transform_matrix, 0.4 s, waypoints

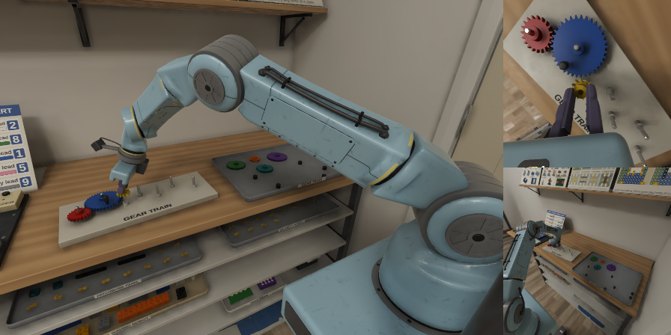R 643 433 80, 16 36 -92, 92 -39 0, 18. Camera -67 413 455, 79 -42 -45, -47 -88 1
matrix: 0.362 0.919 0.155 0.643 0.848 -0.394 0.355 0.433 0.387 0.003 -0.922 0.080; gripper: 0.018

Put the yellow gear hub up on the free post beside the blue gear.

matrix: 0.361 0.919 0.156 0.643 0.848 -0.393 0.355 0.433 0.388 0.003 -0.922 0.076; gripper: 0.000
